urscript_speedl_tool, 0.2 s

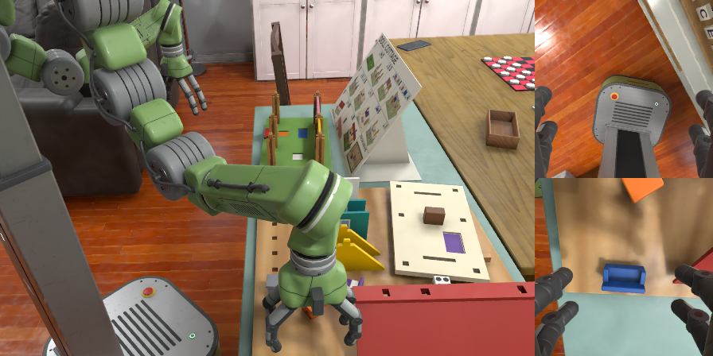R 41 572 413, 0 100 0, 100 0 7, 93, tips 19 -54 147, 18 55 147, -18 55 146, -18 -54 147. L -282 552 1202, 0 100 0, 82 0 -58, 126, tips 18 74 147, 18 -74 147, -18 -74 147, -18 74 147. Base. Camera 679, -2 57 82, 100 4 0

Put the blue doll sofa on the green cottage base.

speedl(in_tool([-0.001, 0.000, 0.083, -0.03, -0.01, 0.24]), a=5) # right
rq_move(66) # right
set_thumb([0.000, 0.000, 0.000]) # right
set_index([0.000, 0.000, 0.000]) # right
set_middle([0.000, 0.000, 0.000]) # right
set_ring([0.000, 0.000, 0.000]) # right
speedl(in_tool([0.000, 0.000, 0.000, 0.00, 0.00, 0.00]), a=5) # left
rq_move(0) # left
set_thumb([0.000, 0.000, 0.000]) # left
set_index([0.000, 0.000, 0.000]) # left
set_middle([0.000, 0.000, 0.000]) # left
set_ring([0.000, 0.000, 0.000]) # left
set_base([0.000, 0.000, 0.00])
